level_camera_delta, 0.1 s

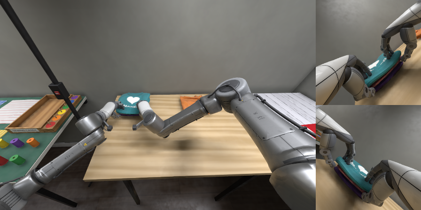R -110 506 534, -20 82 54, -30 -57 76, 33, tips 15 26 134, 25 74 135, 6 76 135, -11 75 131. L -240 507 530, 17 82 55, -24 58 -78, 34, tips 15 -26 134, 25 -76 135, 6 -77 135, -11 -75 131. Base. Camera 559, 0 65 76, 100 0 0

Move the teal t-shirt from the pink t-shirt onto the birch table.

R499499501500500500494t500503500i500496500m500497500r500495500 L500499501500500500492t501496500i500504500m500505500r500505500 B500500500
